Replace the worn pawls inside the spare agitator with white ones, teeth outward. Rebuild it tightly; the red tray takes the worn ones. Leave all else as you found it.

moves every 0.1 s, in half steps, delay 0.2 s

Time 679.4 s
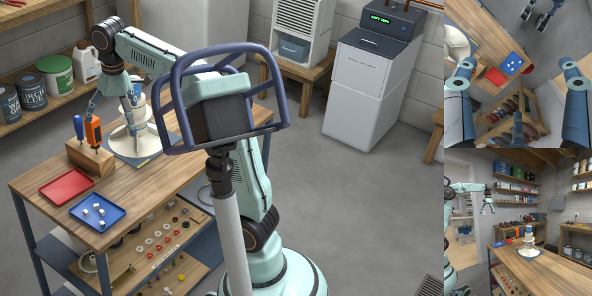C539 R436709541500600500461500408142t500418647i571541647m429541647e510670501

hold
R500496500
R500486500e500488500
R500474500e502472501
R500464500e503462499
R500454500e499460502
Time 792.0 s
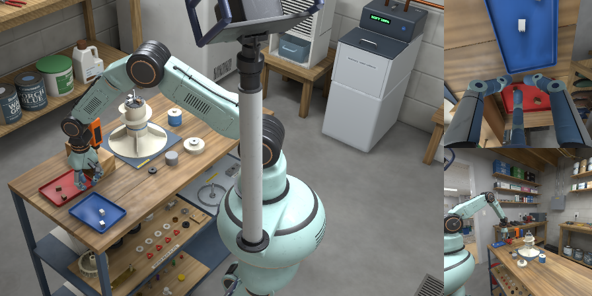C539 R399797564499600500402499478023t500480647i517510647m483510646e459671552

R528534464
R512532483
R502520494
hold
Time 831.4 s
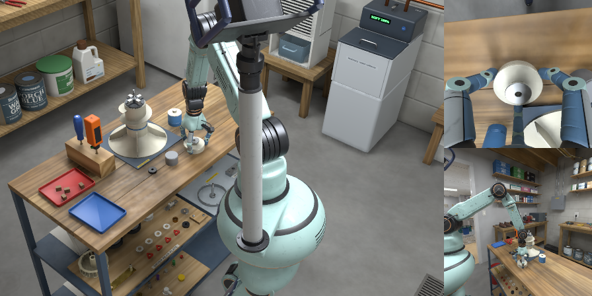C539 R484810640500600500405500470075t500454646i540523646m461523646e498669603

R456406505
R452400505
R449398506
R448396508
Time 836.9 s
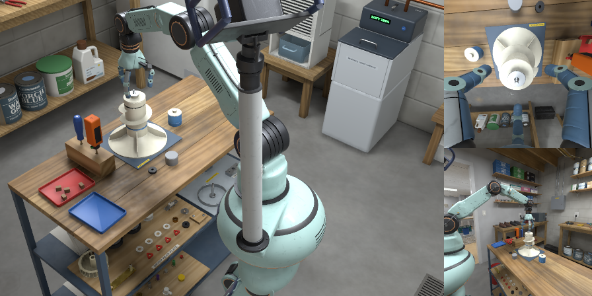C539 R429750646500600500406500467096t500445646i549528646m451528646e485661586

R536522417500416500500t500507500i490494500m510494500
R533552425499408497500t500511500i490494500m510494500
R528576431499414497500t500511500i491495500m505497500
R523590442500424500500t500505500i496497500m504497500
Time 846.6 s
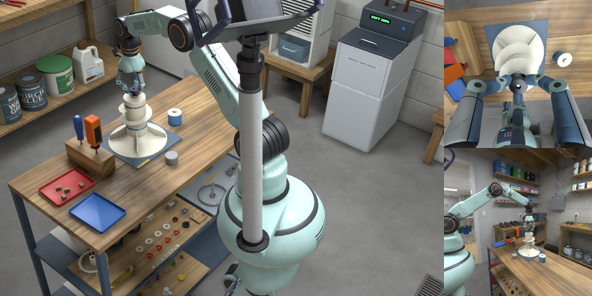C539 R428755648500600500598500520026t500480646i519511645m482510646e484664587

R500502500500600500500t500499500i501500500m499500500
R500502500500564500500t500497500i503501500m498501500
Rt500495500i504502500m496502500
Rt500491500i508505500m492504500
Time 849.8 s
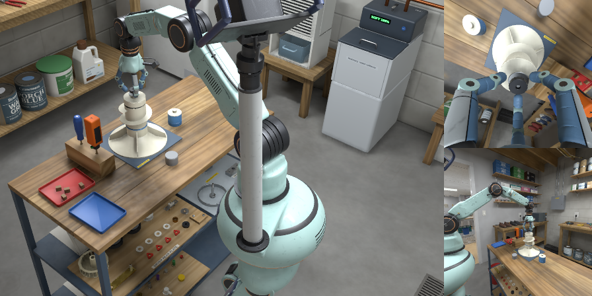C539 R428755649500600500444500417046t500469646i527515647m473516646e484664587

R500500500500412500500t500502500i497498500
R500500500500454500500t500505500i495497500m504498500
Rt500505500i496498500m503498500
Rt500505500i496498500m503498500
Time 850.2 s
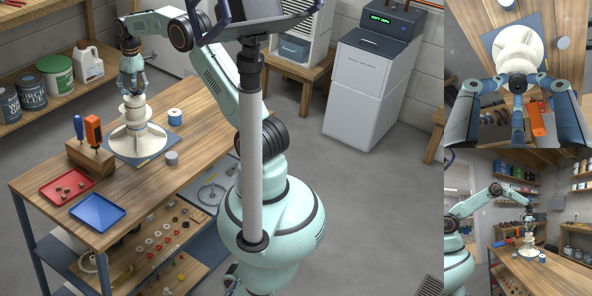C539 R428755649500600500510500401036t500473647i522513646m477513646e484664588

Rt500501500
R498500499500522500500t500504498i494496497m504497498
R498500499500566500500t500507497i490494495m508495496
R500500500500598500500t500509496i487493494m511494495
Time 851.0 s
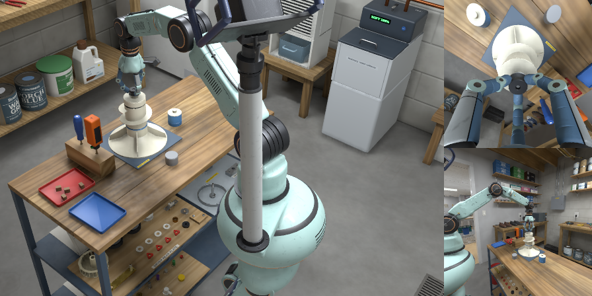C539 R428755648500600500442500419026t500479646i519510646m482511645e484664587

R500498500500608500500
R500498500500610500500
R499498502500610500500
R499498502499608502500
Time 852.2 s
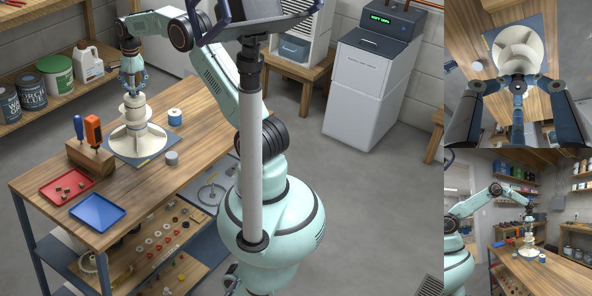C539 R428756648500600500499500600025t500479646i518510646m482511645e484664587

R500498500500608500500
R500498500500610500500
R500498500500610500500
R500498500500610500500
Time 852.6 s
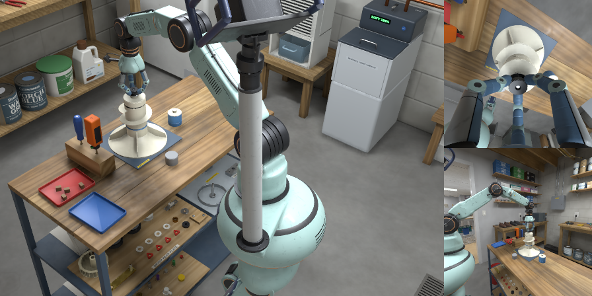C539 R428756648500600500573500568025t500479646i518510646m482511645e484664587

R500498500500610500500
R500498500500610500500t500507497i490495496m507495497
R500498500500608500500t500501500i499499500m501499500
R500498500500588500500t500498500i502501500m498501500
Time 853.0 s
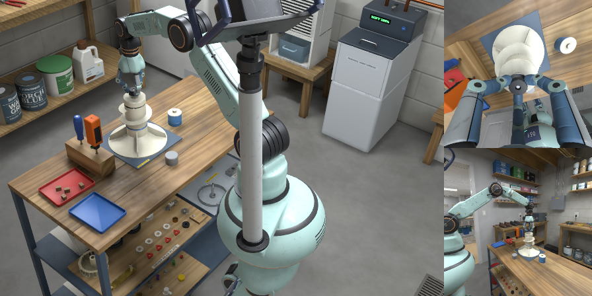C539 R428756649500600500600500491025t500480646i518510646m482511645e484664588

R500500500500546500500t500496500i503502500m497502500
R500500500t500493500i505503500m495502500
Ri505504500m494503500
Rm497501501
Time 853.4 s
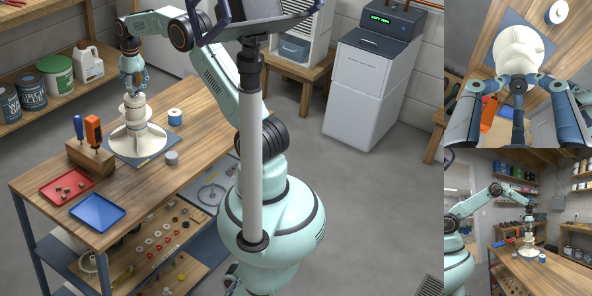C539 R428755649500600500582500443032t500476646i521511647m479513646e484664588

R501500498500478500500
R501500498500436500500
R500500500500404500500
R499500502500392500500
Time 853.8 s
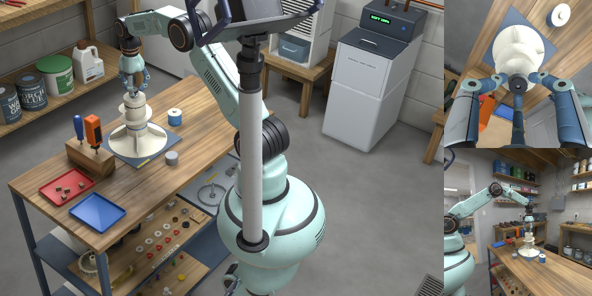C539 R428755648500600500589500455042t500472647i525515647m475514647e484664587

R500500500500390500500
R500500500500392500500
R500500500502390501500
R500500500502392501500
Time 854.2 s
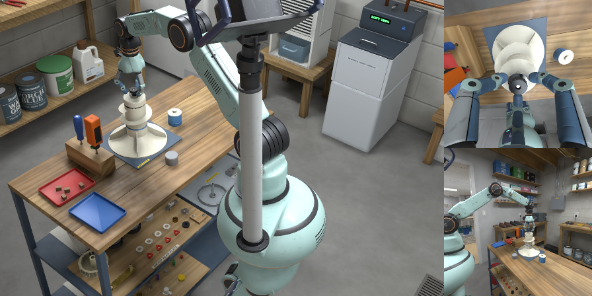C539 R428755648500600500594500535042t500471647i526515647m475514647e484664588

R500500500500390500500
R500500500500390500500
R500500500500390500500
R502500501500390500500
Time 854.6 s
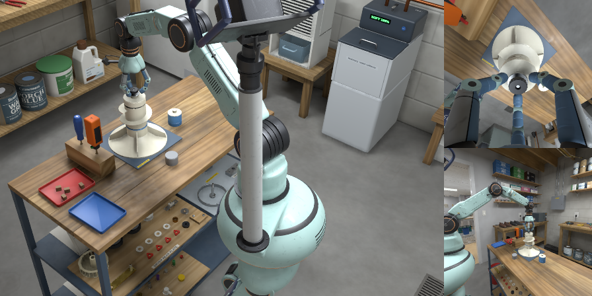C539 R428755648500600500538500593042t500471647i526515647m475514647e484664587

R500500500500392500500
R500500500500392500500
R500500500500392500500
R500500500500390500500
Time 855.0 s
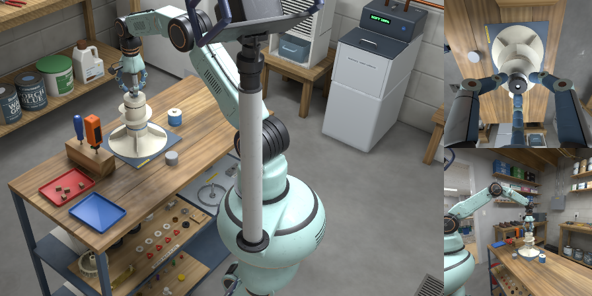C539 R428755648500600500456500590042t500471647i526515647m475514647e484664588

R500500500500390500500
R500500500502392501500
R500500500502390501500
R500500500501392498500
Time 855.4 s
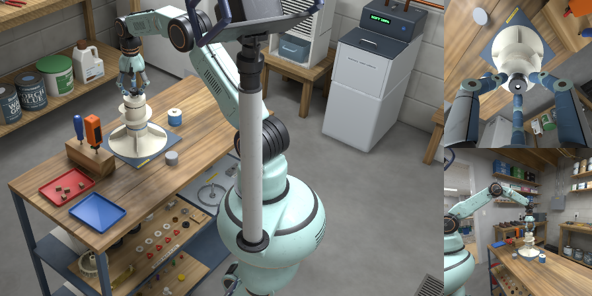C539 R428755648500600499404500528042t500471647i526515647m475514647e484664588

R500500500501392498500
R500500500500390500500
R500500500500392500500
R500500500500392500500
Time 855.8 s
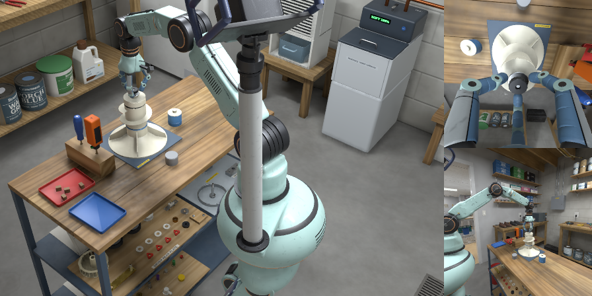C539 R428755649500600500415500447042t500471647i526515647m475514647e484664588

R500500500500390500500t500505500i496497500m505498500
R500500500500390500500
R500500500502414501500t500505500i496497500m505497500
R500500500502456501500t500505500i495498500m504497500
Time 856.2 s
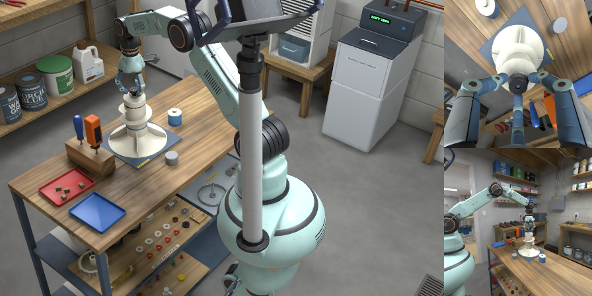C539 R428755649500600500482500402037t500474647i524514647m477513647e484665588

R500500500500488500500i495498500m503498500
Rt500503499i495498498m505497498
R500500500t500506497i492495496m509495495
R500500500500522500500t500508496i491494495m511494494
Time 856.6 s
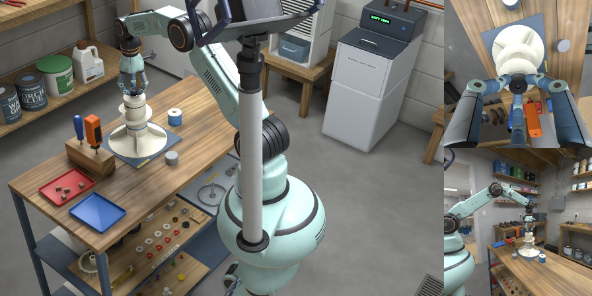C539 R428755649500600500512500401028t500478647i519511647m480511647e484664587

R500500500500566500500i491494495
R500498500500598500500i490495495m510493495
R500498500500608500500t500508497i489495495m510492495
R500498500500608500500t500509496i487495494m512491494
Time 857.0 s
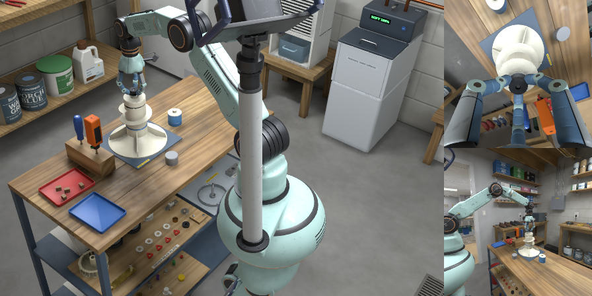C539 R428756649500600500479500402026t500479646i519510646m482511646e484665588

R500498500500608500500t500511495i486494493m513490493
R500498500500608500500i485493493m514490493
R500498500499610502500
R500498500499610502500
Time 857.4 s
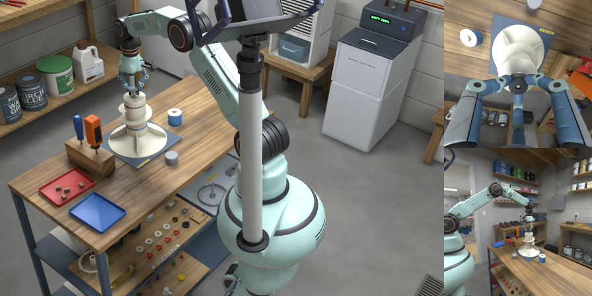C539 R428756649500600500414500449026t500479646i519510646m482511646e484665588

R500498500500608500500
R500498500498608499500
R500498500500610500500
R500498500500610500500
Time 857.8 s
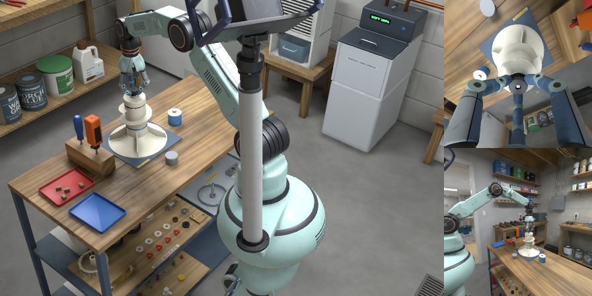C539 R428756649500600500404500530025t500479646i519510646m482510646e484664587

R500498500500608500500
R500498500500610500500
R500498500499610502500
R500498500499610502500
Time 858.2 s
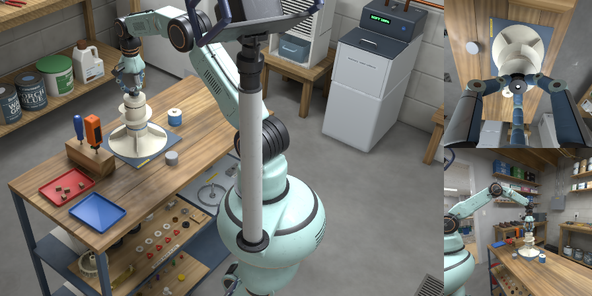C539 R428756649500600500458500591025t500479646i519510646m482510646e484665588

R500498500500608500500
R500498500500608500500
R500498500500608500500i485495493m514490492
R500498500500608500500
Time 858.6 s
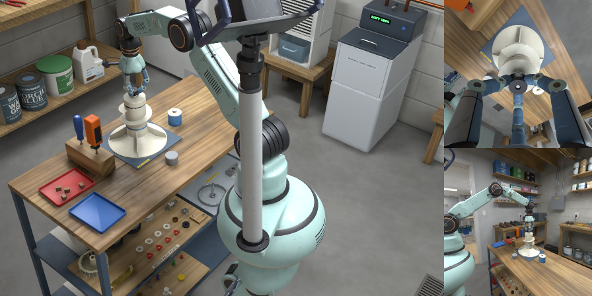C539 R428756648500600500540500592025t500479646i519510646m482510646e484664588

R500498500500610500500
R500498500500610500500
R500496500500608500500
R500496500500610500500t500506497i492496496m508494496
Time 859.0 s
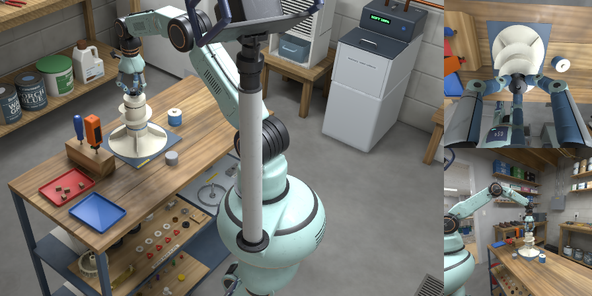C539 R428756648500600500595500532025t500479646i518511646m482510646e484664587

R500498500500610500500t500501500i499500500m501499500
R500498500500588500500t500498500i502501500m498501500
R500498500500544500500t500496500i503502500m497502500
Rt500494500i505503500m494503500
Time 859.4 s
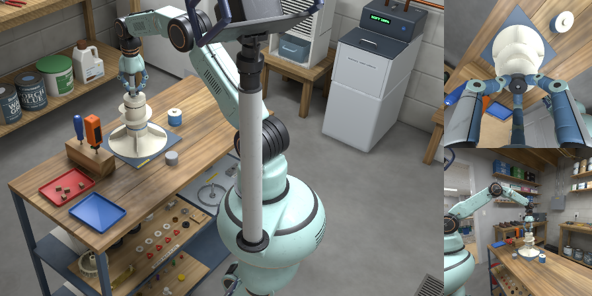C539 R428756649500600500588500453028t500478646i519511646m481511647e484664587

Rt500494500i505503500
R500500500
R500500500500478500500
R500500500500436500500
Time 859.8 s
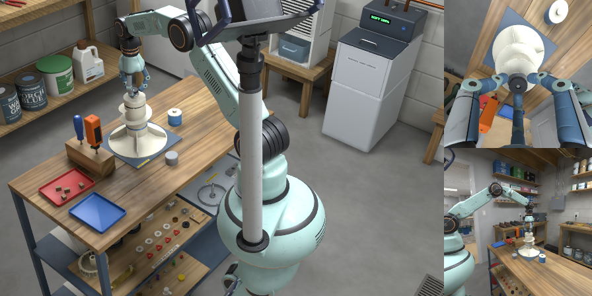C539 R428755649500600500582500443040t500472646i524514646m476514647e484664587

R500500500500404500500
R500500500500392500500
R500500500500392500500
R500500500500390500500
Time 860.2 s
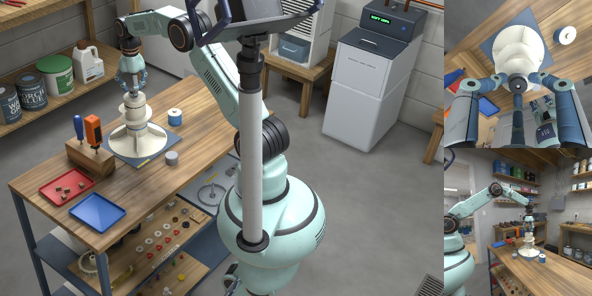C539 R428755649500600500600500493042t500471646i525514646m475514647e484664588

R500500500502390501500
R500500500502392501500
R500500500500392500500
R500500500500390500500
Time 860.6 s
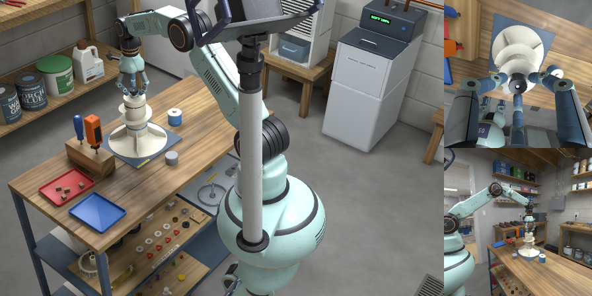C539 R428755649500600500572500570042t500471646i525514646m475514647e484664587

R500500500500392500500
R500500500500390500500
R500500500500390500500
R500500500500390500500
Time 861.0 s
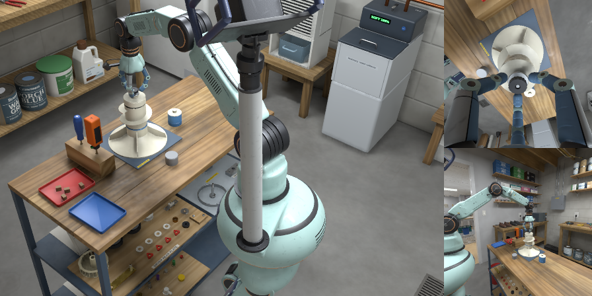C539 R428755648500600500497500600042t500471646i525514646m475514647e484664587

R500500500500392500500
R500500500501392498500
R500500500501392498500
R500500500500392500500
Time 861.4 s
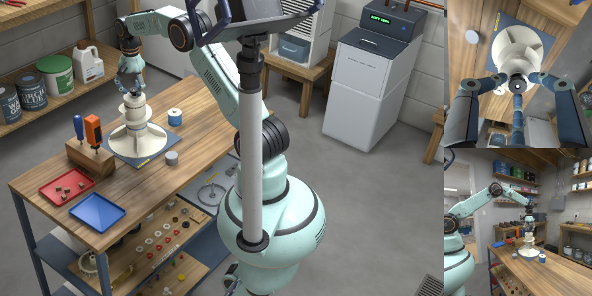C539 R428755648500600500423500564042t500471646i525514646m475514647e484664588

R500500500500392500500
R500500500500392500500
R500500500500392500500
R500500500500392500500
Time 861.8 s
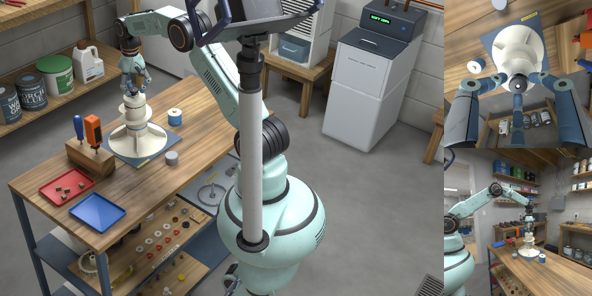C539 R428755649500600500401500486042t500471646i525514646m475514647e484664588

R500500500500392500500
R500500500500392500500
R500500500500390500500t500509501i492495501m505497500
R500500500502390501500
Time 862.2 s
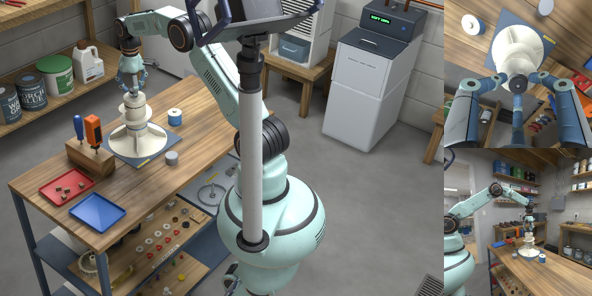C539 R428755649500600500443500418042t500471646i525514646m475514647e484665588

R500500500502412501500t500505500i496498500m505497500
R500500500500456500500t500502499i498499499m502499499
Rt500506497i493496496m507496497
Rt500510496i488492494m512494494
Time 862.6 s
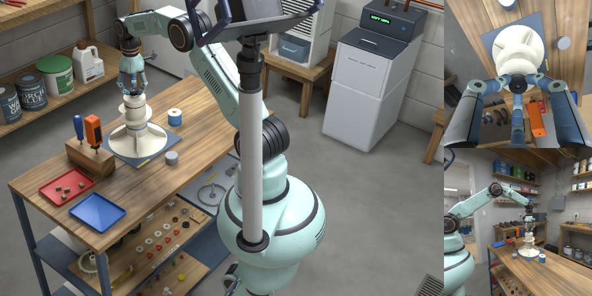C539 R428755649500600500510500401030t500478647i520512647m479511647e484664587

R500498500500500500500t500510496
hold
hold
hold
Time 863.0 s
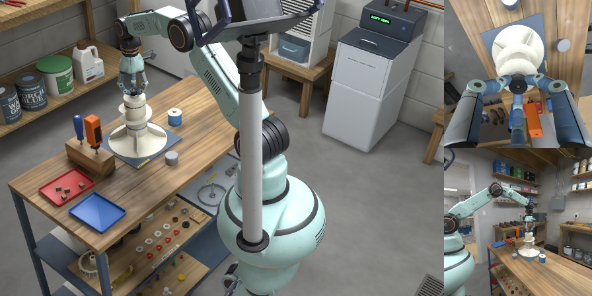C539 R428756649500600500512500401026t500479646i518511646m481511646e484665588

hold
R500496500
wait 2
R500496500500546500500
R500496500500592500500
R501496498500608500500t500510496i487493494m511492495
R501496498500608500500t500511496i485492493m512491494
R500496500500608500500t500513495i483491492m513490493
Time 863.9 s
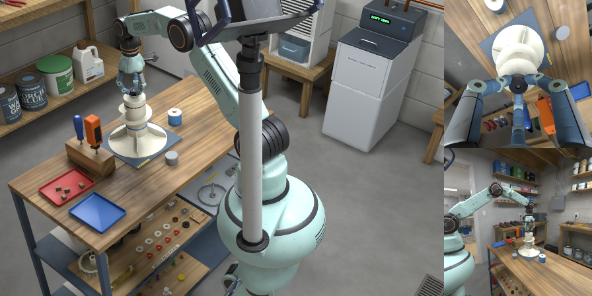C539 R428756649500600500477500403026t500480646i519510646m482512646e484665588

R500496500500610500500
R500496500500610500500
R500496500500608500500t500512494i483492492
R500496500499608502500
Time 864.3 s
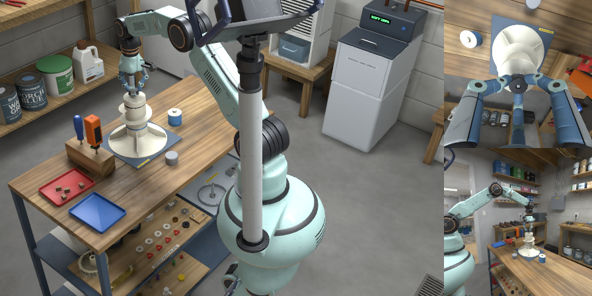C539 R428756649500600500412500452025t500480647i519510646m482511646e484664588

R500496500499608502500
R500496500500610500500
R500496500500610500500
R500496500500608500500
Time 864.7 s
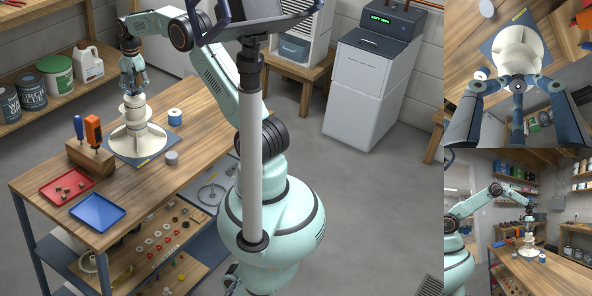C539 R428756648500600500405500532025t500479646i519510646m482511646e484664588

R500496500500608500500
R500496500500610500500
R500496500500610500500
R500496500500610500500
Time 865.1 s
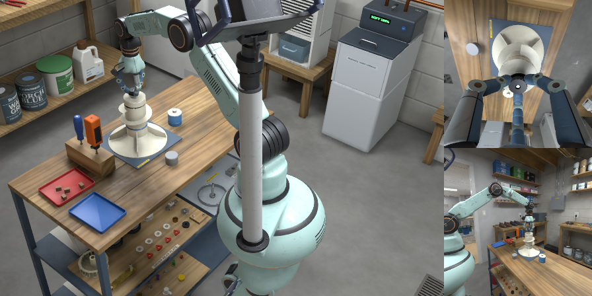C539 R428756648500600500460500592025t500479646i518510646m482510646e484664587

R500496500500610500500
R500496500500608500500t500513494m513490493
R500496500500608500500
R500496500500610500500
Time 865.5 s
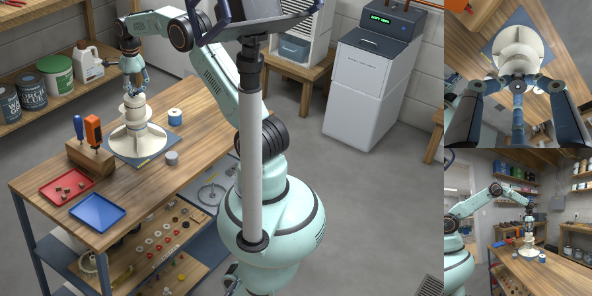C539 R428756648500600500542500591025t500479646i518510646m481510646e484664588

R500496500500610500500
R500496500500610500500
R501496498500608500500t500510496i489493494m511493494
R501496498500608500500t500503498i496498498m504497498
